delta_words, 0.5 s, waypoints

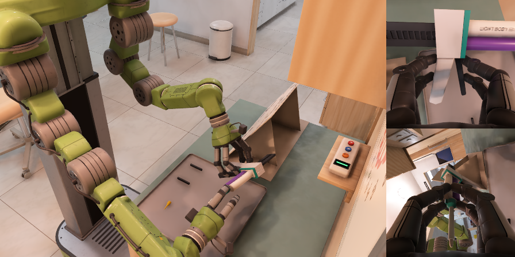R 102 684 578, 58 -1 81, -25 95 19, 0, tips 19 -6 146, 18 7 146, -18 17 146, -18 -15 147. L 143 715 711, 37 80 -48, -72 -9 -69, 34, tips 18 22 144, 18 -27 147, -18 -36 147, -18 30 145. Base. Camera 1597, 0 61 79, 100 0 0

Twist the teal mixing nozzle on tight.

R left 1 down 4 away 1 tipaway 9 cw 1 tipleft 9t500502499i500497498m500495498r500506498 L up 1 tipaway 0 close 15t500474487i499542480m499545482r499462484 B500500500
